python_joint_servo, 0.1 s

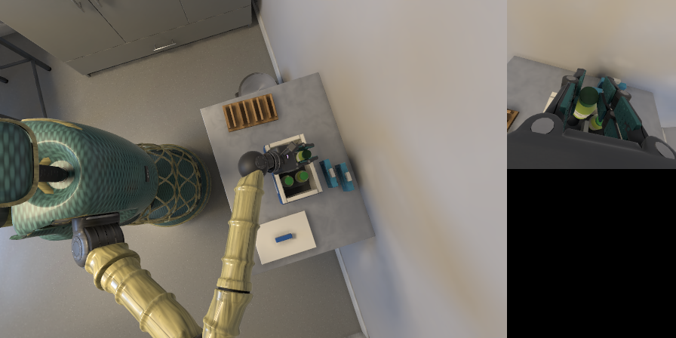R joints 126 33 64 119 56 60 91, 785 -8 257, 80 14 -58, 17 -99 0, 31. Torso joints 540. Base. Camera 599 -111 1154, 0 8 -100, 99 -12 -1
arm.servo_j([2.193, 0.578, 1.117, 2.073, 0.970, 1.050, 1.586])
arm.gripper.move(0.031)
torso.move(0.540)
base.move(0.000, 0.000, 0.000)

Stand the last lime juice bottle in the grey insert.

arm.servo_j([2.185, 0.566, 1.119, 2.091, 0.952, 1.057, 1.611])
arm.gripper.move(0.020)
